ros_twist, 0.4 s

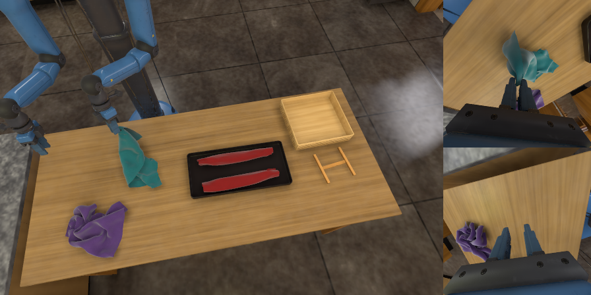R 460 -296 172, 25 0 -97, -97 -3 -25, 30. L 427 5 188, 30 0 -95, 72 65 23, 11. Base. Camera 1044 388 1121, -44 5 -90, 16 99 -2

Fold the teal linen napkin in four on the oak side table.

right_twist: {linear: {x: 0.000, y: 0.000, z: 0.000}, angular: {x: 0.00, y: 0.00, z: 0.00}}
right_gripper: {position: 0.030}
left_twist: {linear: {x: -0.088, y: -0.069, z: -0.123}, angular: {x: -0.01, y: 0.25, z: 0.01}}
left_gripper: {position: 0.008}
cmd_vel: {linear: {x: 0.000, y: 0.000}, angular: {z: 0.000}}
